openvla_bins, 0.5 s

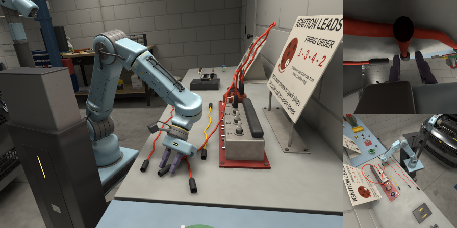R -21 154 688, -40 90 -17, 73 20 -65, 30. Base. Camera 409, -9 -93 -37

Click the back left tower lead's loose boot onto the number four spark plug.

128 129 128 128 128 128 0 128 128 128
